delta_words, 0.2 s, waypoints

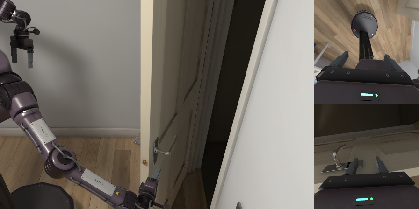R 41 1079 820, 33 9 94, -6 100 -7, 52. L -619 790 1240, -10 93 -34, 83 -11 -55, 110. Camera 1996, 2 64 77, 100 -4 0

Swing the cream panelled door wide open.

R right 1 up 8 away 26 tipnear 1 ccw 8 tipleft 2 L right 0 tipaway 0
